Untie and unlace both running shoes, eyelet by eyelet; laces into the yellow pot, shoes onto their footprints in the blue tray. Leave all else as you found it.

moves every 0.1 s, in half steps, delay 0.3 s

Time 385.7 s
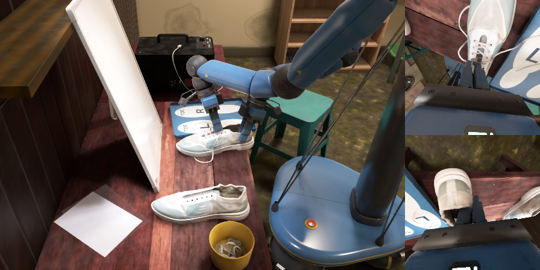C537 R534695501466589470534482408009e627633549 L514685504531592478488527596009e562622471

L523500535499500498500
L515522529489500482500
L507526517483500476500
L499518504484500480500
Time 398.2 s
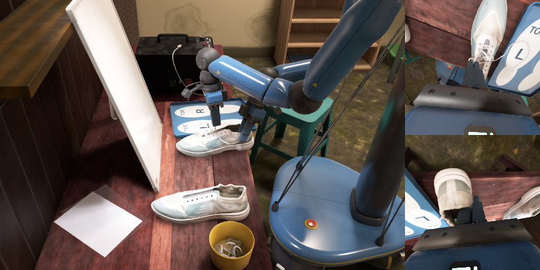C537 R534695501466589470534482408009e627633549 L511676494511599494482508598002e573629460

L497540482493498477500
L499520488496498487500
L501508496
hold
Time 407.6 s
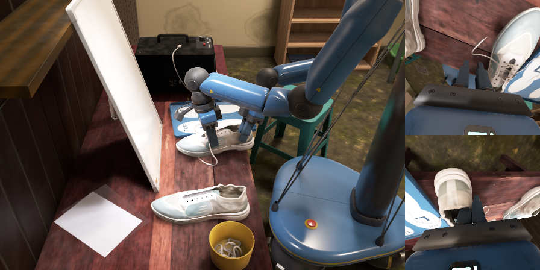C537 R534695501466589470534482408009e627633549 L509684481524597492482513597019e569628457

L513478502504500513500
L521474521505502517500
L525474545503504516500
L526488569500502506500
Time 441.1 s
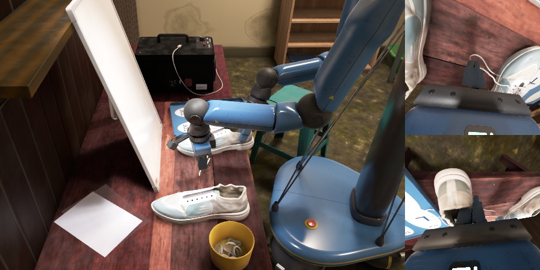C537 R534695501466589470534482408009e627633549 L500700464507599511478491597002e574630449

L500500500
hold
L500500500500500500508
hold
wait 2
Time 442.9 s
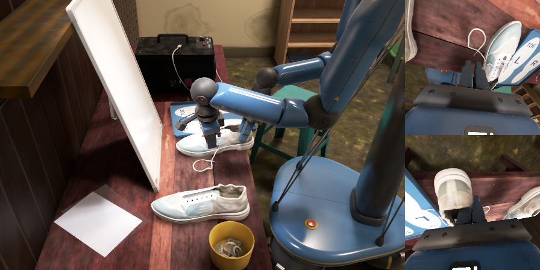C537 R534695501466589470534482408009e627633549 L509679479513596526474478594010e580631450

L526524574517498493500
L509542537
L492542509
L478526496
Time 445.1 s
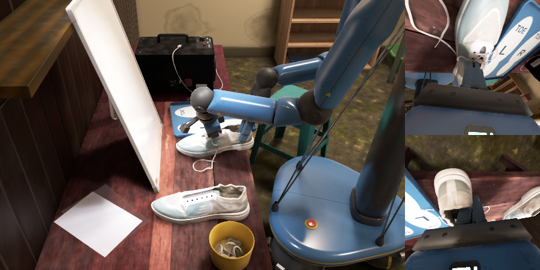C537 R534695501466589469535482408009e627633549 L510690501519588543469463588002e575630453

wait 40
L501500502
L500486513
L497480524
L494484529
L495492524
hold
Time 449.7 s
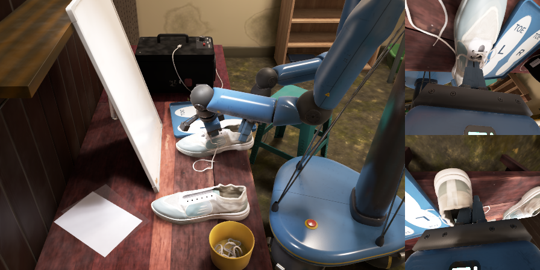C537 R534695501466589470534482408009e627633549 L510687505519588543469464588002e575630454

L499500502
L500500500
hold
L500500500500500500508
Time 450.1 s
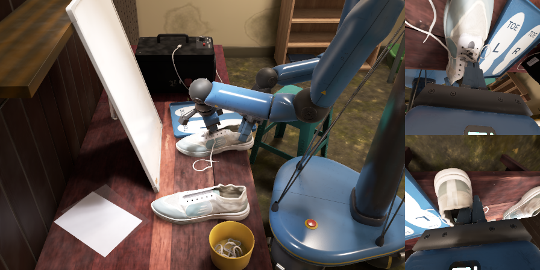C537 R534695501466589470534482408009e627633549 L509686507519588543469464588002e573629455

hold
hold
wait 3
L504492499
L510474499
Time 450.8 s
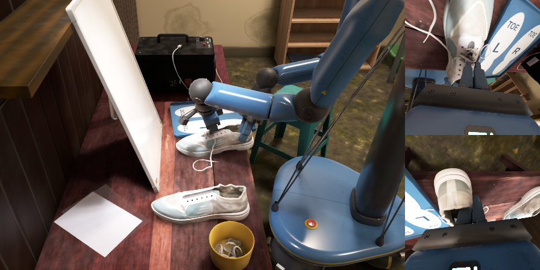C537 R534695501466589470534482408009e627633549 L509686507519588543469464588009e573629455

L522476491
L541496476
L540518472
L516532485
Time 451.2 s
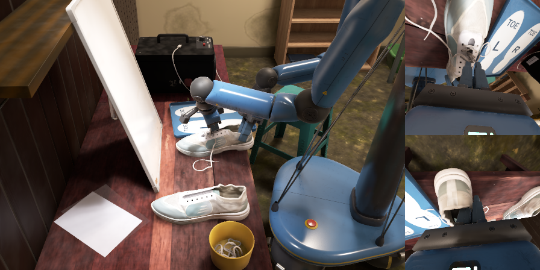C537 R534695501466589470534482408009e627633549 L511683507519588543469464588009e576630454

L492532494
L477520494
L471510494
L473506493
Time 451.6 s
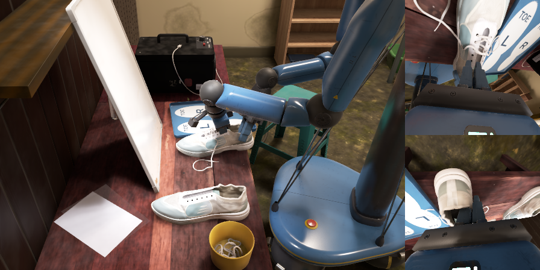C537 R534695501466589470534482408009e627633549 L516688502519588543469464588009e581631452

L480506495
L491506498
L498504501
hold
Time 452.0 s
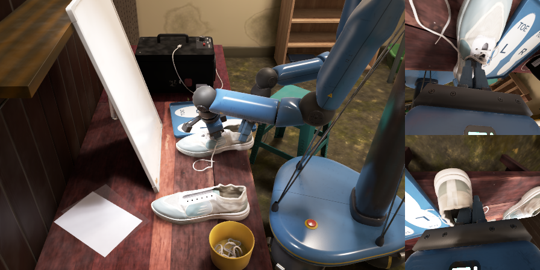C537 R534695501466589470534482408009e627633549 L511690501519588543469464588009e576630453

hold
L500502500500500500491
hold
hold
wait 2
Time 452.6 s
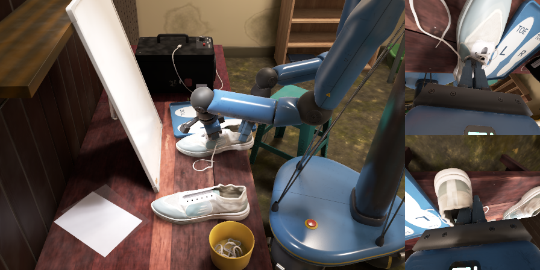C537 R534695501466589470534482408009e627633549 L511690501519588543469464588009e575630453

hold
L497496505
L493484512
L484480523
L471486536
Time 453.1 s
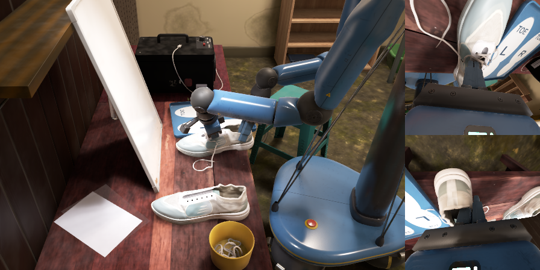C537 R534695501466589470534482408009e627633549 L510690501519588543469464588001e575630453

L466492539
L472494531
L483496520
hold
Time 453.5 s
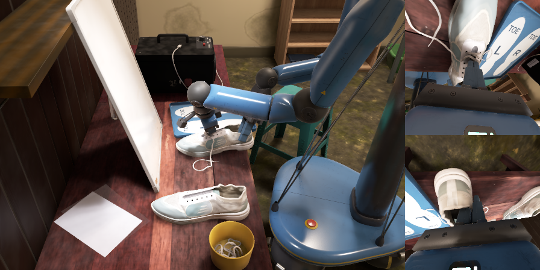C537 R534695501466589470534482408009e627633549 L505687508519588543469464588000e569628457

L498500501
hold
hold
hold
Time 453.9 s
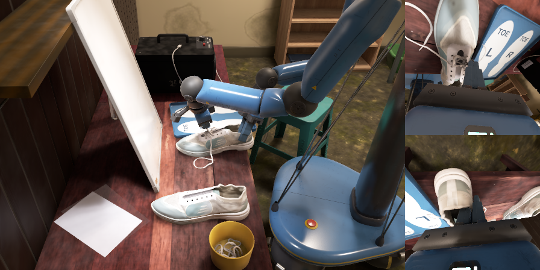C537 R534695501466589470534482408009e627633549 L503686510519588543469464588000e566627458

hold
L500500500500500500519
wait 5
L498496501
L499482502
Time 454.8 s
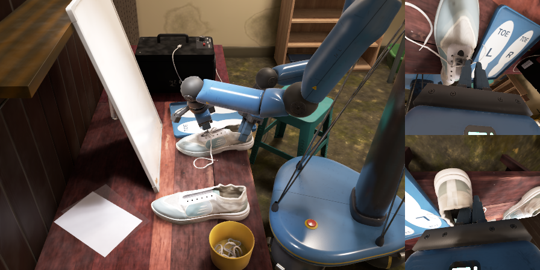C537 R534695501466589470534482408009e627633549 L503686510519588543469464588019e566627458

L504470501
L524474489
L543486477
L554498470
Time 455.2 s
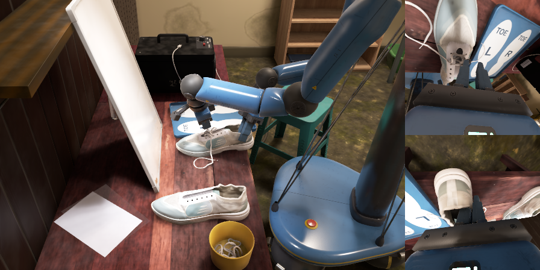C537 R534695501466589470534482408009e627633549 L504682510519588543469464588019e567627458

L554506470
L543508477
L529506485
L512502492
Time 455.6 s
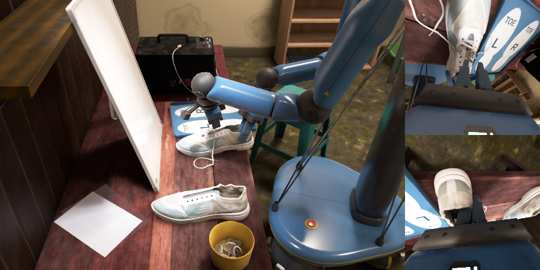C537 R534695501466589470534482408009e627633549 L514681505519588543469464588019e578631453

hold
L500500500
hold
L500506500500500500491
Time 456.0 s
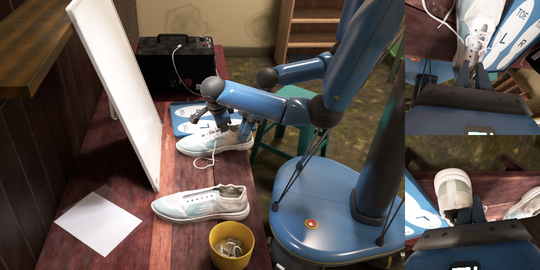C537 R534695501466589470534482408009e627633549 L518682503519588543469464588019e582632452

L498522499
L493536498
L482530497
L474518495
L469512492500500500500
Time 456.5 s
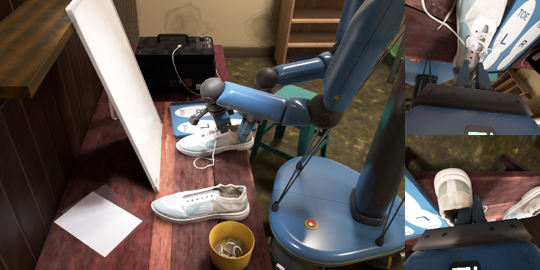C537 R534695501466589470534482408009e627633549 L518685502519588543469464588014e582632452

L471508494
L484506496
L496506499
hold
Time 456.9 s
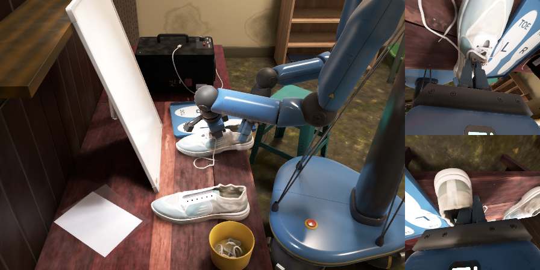C537 R534695501466589470534482408009e627633549 L512690501519588543469464588010e576630453

hold
L500504500500500500495
L500502500500500500495
L500502500500500500495
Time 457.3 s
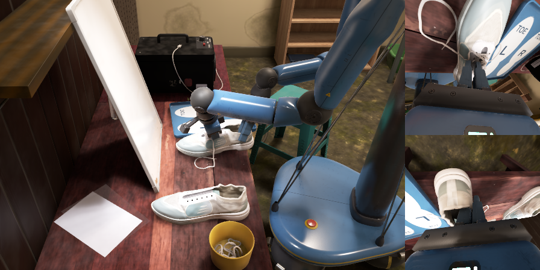C537 R534695501466589470534482408009e627633549 L511690501519588543469464588010e575630453

hold
hold
hold
hold
hold
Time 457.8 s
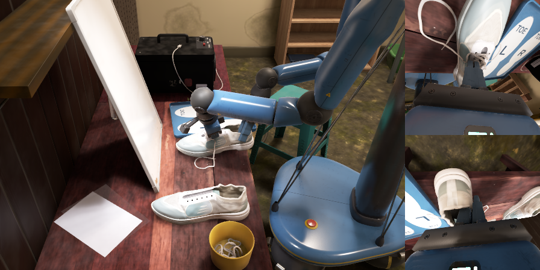C537 R534695501466589470534482408009e627633549 L511690501519588543469463588002e575630453

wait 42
L501498502
L496484509
L491466519498500501500
L480450533499500502500
L472442546500500506500
L466446554500500506500
L466466556499500504500
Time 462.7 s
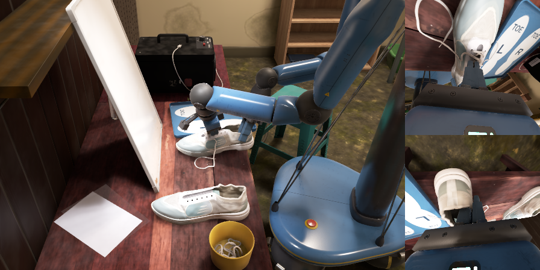C537 R534695501466589470534482408009e627633549 L509685504519589542469464588002e573629455

L472512548500500500500
L479548535501500498500
L486552523501500498500
L489536514
